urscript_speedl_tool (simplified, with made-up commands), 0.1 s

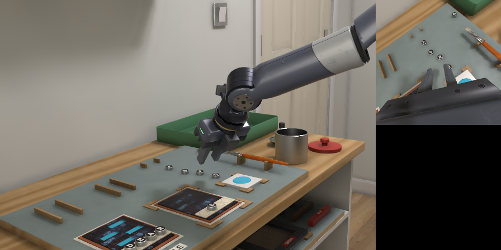R 36 333 1010, -31 79 53, 87 1 50, 29. Camera 414, -1 25 97, 100 4 0

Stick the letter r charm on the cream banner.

speedl(in_tool([0.041, 0.057, 0.056, 0.31, 0.02, -0.43]), a=5)
rq_move(188)
